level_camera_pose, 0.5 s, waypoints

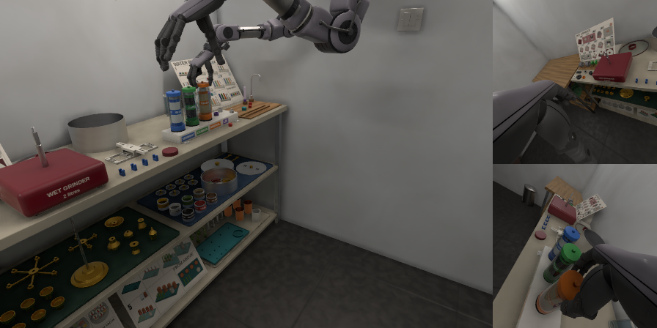R -197 233 1329, 1 100 0, -83 0 -56, 52, tips 15 13 124, 24 80 125, 5 80 125, -12 41 57, -27 39 52. L -112 68 651, 0 100 0, 94 0 35, 96, tips 15 12 123, 26 -105 124, 5 -106 125, -16 -106 122, -40 -102 103. Base. Camera 1252, -1 42 91, 100 3 0
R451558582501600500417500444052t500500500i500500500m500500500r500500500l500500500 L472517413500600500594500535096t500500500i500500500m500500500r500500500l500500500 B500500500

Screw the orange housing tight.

R451559582500600500411500545037t501514498i499492499m500493499l500501499
